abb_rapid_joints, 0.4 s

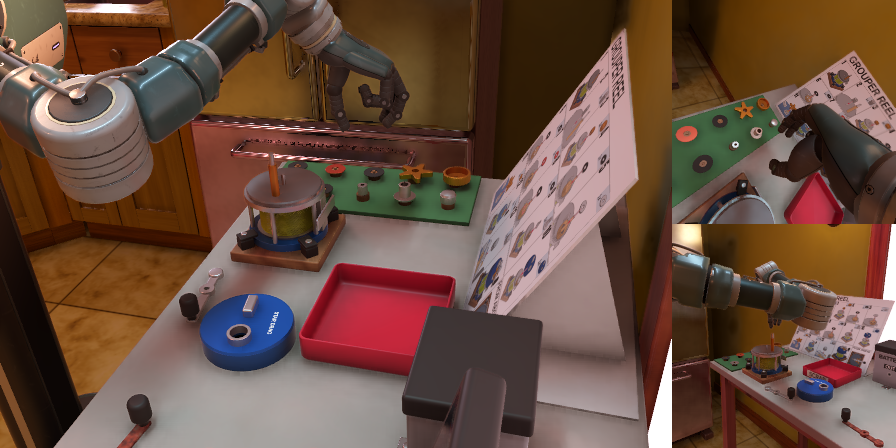R joints 74 36 -69 105 -127 78 -133, 584 -35 167, 0 0 -100, 96 30 0, 45, tips 15 17 124, 24 76 125, 7 77 125, -10 41 66, -22 40 59. Torso joints 709. Base. Camera 640 -951 554, -10 85 -52, 99 8 -6
MoveAbsJ [74.5,36.5,-69.3,104.9,-126.6,78.5,-132.8], vmax, fine, tool0;
g_MoveTo 45.1;
Set_thumb [15.1,16.5,124.2];
Set_index [23.8,76.4,125.5];
Set_middle [6.6,76.8,125.2];
Set_ring [-10.2,40.5,65.5];
Set_little [-21.8,39.5,59.3];
Set_torso [708.7];
Set_base [0.0,0.0,0.0];

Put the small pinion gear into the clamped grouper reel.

MoveAbsJ [66.8,32.8,-73.7,102.7,-133.6,69.4,-136.1], vmax, fine, tool0;
g_MoveTo 45.9;
Set_thumb [15.1,16.0,124.4];
Set_index [23.8,76.5,125.6];
Set_middle [6.9,77.5,125.4];
Set_ring [-10.2,40.6,66.5];
Set_little [-21.5,39.5,59.2];
Set_torso [709.8];
